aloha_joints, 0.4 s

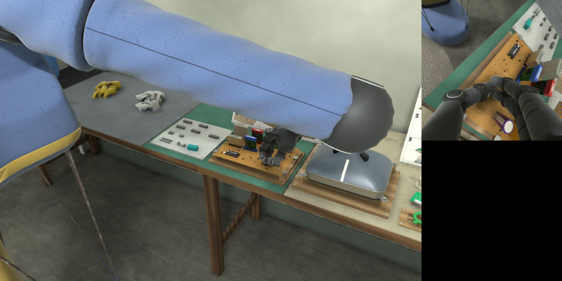R joints 55 53 -77 88 -59 10 69, 726 -288 826, -3 53 -85, 66 65 38, 0, tips 0 -8 176, 15 7 177, -15 10 179. Torso joints 867. Base. Camera -98 -829 1520, 60 60 -53, 67 -74 -6
[0.967, 0.933, -1.350, 1.535, -1.034, 0.166, 1.205, 0.00, 0.000, -0.008, 0.176, 0.015, 0.007, 0.177, -0.015, 0.010, 0.179, 0.867, 0.000, 0.000, 0.000]

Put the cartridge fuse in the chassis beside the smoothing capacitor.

[0.955, 0.933, -1.353, 1.532, -1.017, 0.161, 1.180, 0.00, 0.000, -0.006, 0.175, 0.015, 0.006, 0.177, -0.015, 0.005, 0.177, 0.867, 0.000, 0.000, 0.000]
